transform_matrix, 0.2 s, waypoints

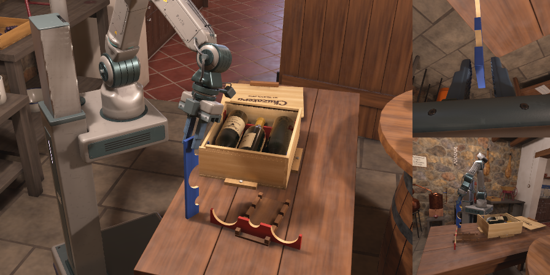R 62 -506 241, -36 -10 -93, 27 -96 0, 24. Base. Camera -449 -1513 913, 42 76 -50, 88 -48 0
matrix: 0.895 0.267 -0.358 0.062 0.248 -0.964 -0.099 -0.506 -0.372 0.000 -0.928 0.241; gripper: 0.024
base: 0.000 0.000 0.000

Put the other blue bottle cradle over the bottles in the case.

matrix: 0.945 0.267 -0.191 0.062 0.262 -0.964 -0.050 -0.506 -0.197 -0.003 -0.980 0.241
